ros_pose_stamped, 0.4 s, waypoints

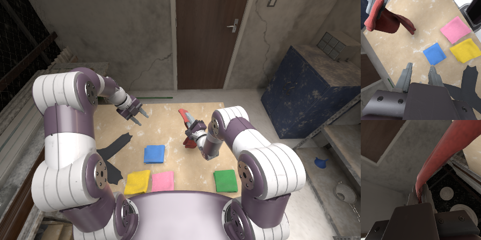R 529 -35 1160, 91 42 -1, -25 52 -82, 10. L 480 185 1198, 7 -37 -93, -70 64 -31, 40. Base. Head 0 52. Camera 18 1 1783, 62 0 -79, 0 -100 0
right_pose: {position: {x: 0.5293, y: -0.0352, z: 1.1604}, orientation: {x: -0.455, y: 0.545, z: -0.182, w: 0.680}}
right_gripper: {position: 0.0101}
left_pose: {position: {x: 0.4801, y: 0.1846, z: 1.1982}, orientation: {x: 0.379, y: -0.905, z: 0.188, w: 0.042}}
left_gripper: {position: 0.0401}
base: {forward: 0.0000, left: 0.0000, turn_left: 0.000}
head: {pan: -0.001, tilt: 0.906}

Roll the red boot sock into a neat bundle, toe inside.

right_pose: {position: {x: 0.5296, y: -0.0351, z: 1.1604}, orientation: {x: -0.575, y: 0.416, z: -0.343, w: 0.615}}
right_gripper: {position: 0.0000}
left_pose: {position: {x: 0.4801, y: 0.1847, z: 1.1982}, orientation: {x: 0.379, y: -0.905, z: 0.188, w: 0.042}}
